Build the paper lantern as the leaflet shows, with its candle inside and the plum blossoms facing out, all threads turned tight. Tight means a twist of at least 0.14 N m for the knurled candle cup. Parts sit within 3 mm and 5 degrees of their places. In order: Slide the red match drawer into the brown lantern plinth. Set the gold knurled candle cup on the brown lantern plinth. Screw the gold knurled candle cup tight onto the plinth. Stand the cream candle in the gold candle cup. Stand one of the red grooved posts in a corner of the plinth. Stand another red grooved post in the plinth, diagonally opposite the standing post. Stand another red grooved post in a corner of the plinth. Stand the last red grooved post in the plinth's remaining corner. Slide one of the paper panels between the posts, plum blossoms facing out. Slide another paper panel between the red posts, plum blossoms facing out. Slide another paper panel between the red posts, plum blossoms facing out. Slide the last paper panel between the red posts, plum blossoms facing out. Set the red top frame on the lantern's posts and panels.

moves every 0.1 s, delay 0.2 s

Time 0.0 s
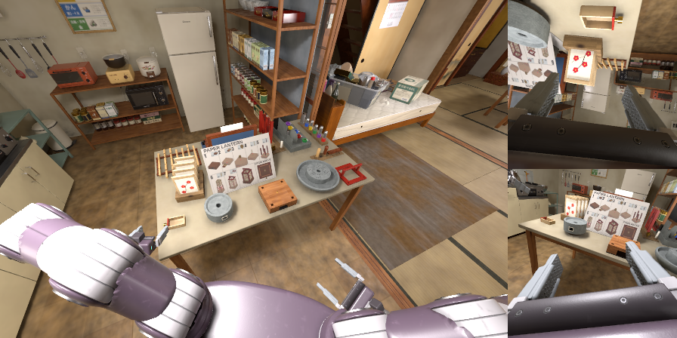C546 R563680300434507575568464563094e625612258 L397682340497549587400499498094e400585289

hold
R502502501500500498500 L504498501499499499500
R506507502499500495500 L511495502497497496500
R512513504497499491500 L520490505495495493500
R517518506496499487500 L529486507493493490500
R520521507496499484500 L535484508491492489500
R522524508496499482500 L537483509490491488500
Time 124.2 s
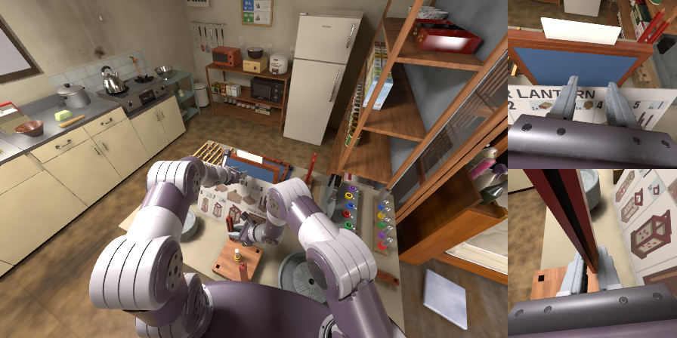C546 R476700343427561532541501591019e523596315 L485659400543559569585500447042e460576311

R501508499
R500509499
R500511498499500500500
R501512496499499499500
R501516496
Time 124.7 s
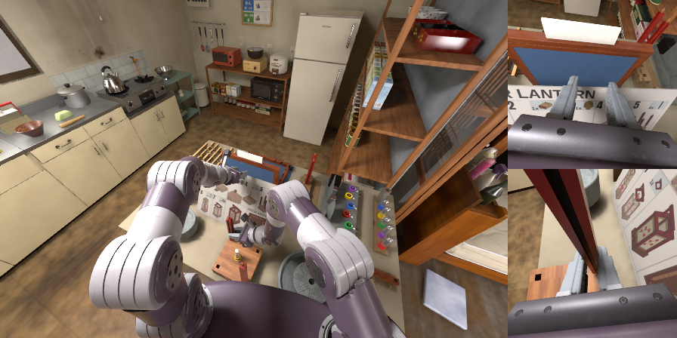C546 R476704343427561532541501591019e522600316 L485659400543559569585500447042e460576311

R501515496
R500509497
R501505496498500500500
hold
hold
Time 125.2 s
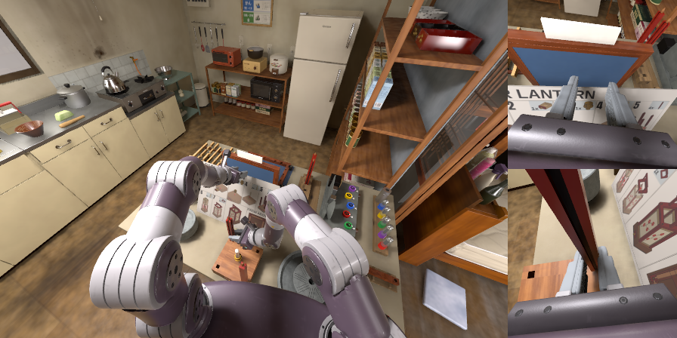C546 R476709343427561532540501591020e522604317 L485659400543559569585500447042e460576311

R500502497498500499526
hold
hold
hold
R502498498
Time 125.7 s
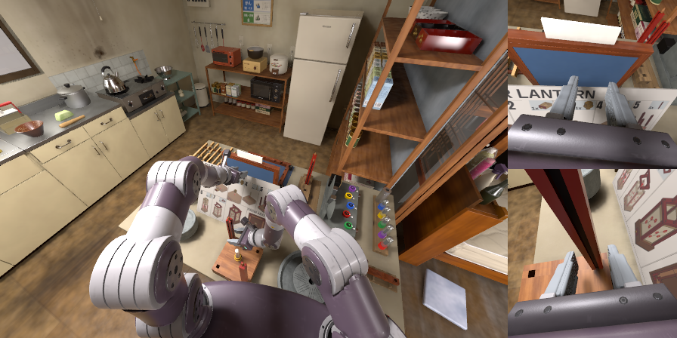C546 R476710343428562531541502591045e522605317 L485659400543559569585500447042e460576311

R508492496
R514484494
R523476495500502500500
R532472498500505500500
R540472505500509500500
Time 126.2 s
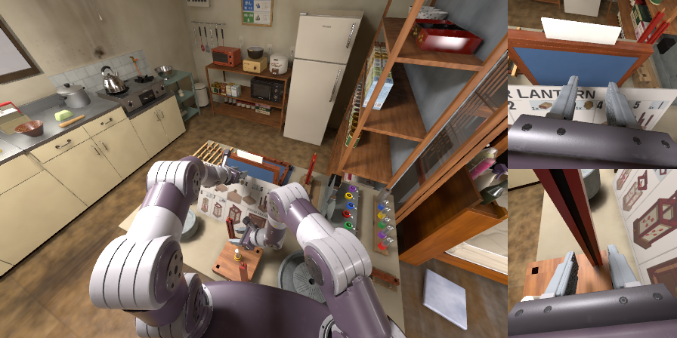C546 R479706341428562531541502591045e524601317 L486659400543559569585500447042e460576311

R546472513500514500500
R548474518499517499500
R549475521499519499500
R550475522500519499500
R551475522500519499500
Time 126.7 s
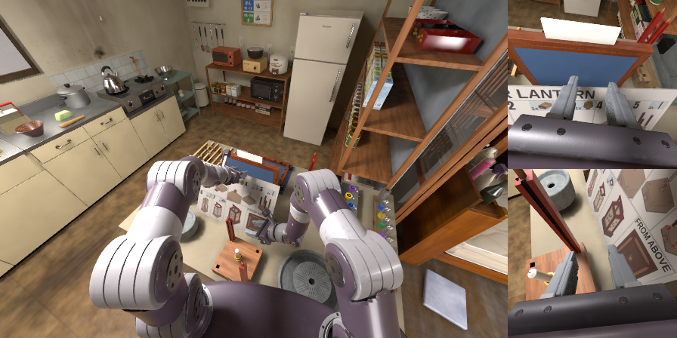C546 R500692346435563544558503582045e538587316 L485659400543559569585500447042e460576311

R550476523499519499500
R550477527499520499500
R549480530500520499500
R546482532500520499500
R544484535499521499500
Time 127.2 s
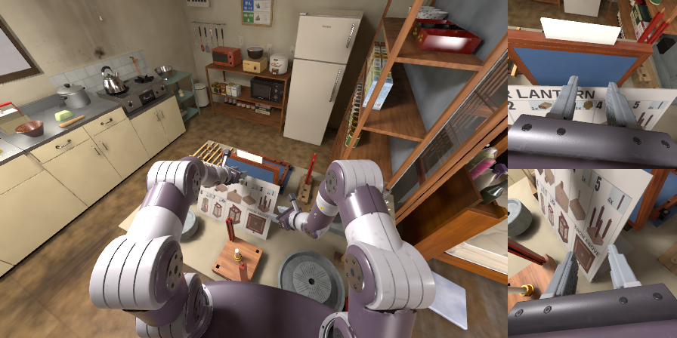C546 R525680358454564562582503558045e552574311 L485659400543559569585500447042e460576311

R542486538499521499500
R540489541500520499500
R538491542500520499500
R529494535500517499500
R520497527500512499500
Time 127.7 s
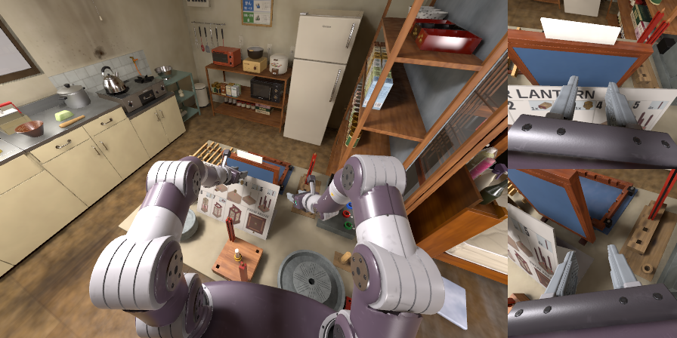C546 R548673377479565573597502526045e557570309 L485659400543559569585500447042e460576311

R516497525500510499500
R516498524500510499500
R516499524500510499500
R516498524500511499500
R515498524500512499500
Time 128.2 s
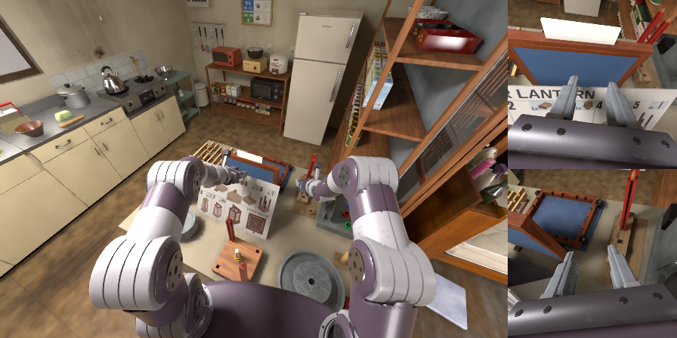C546 R559672393496566575600502504045e558575312 L485659400543559569585500447042e460576311

R515498525500512499500
R521497534500515499500
R529498543500518499500e500550524 Le500500501
R530503546500518499500
R527507544501515499500e503529545
